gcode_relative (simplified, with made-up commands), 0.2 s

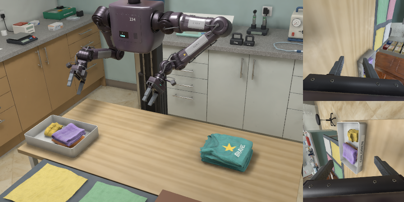R 440 -197 189, 75 13 -65, -64 -12 -76, 110. L 359 230 158, 72 -20 -67, 64 -18 75, 50. Base. Camera 1679 1015 985, -76 -44 -47, -47 88 -5

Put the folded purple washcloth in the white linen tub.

T1 G91 G1 X-7.3 Y-8.2 Z-0.4 A0.3 B-0.6 C0.5 S109.8
T2 G91 G1 X0.3 Y0.0 Z-0.1
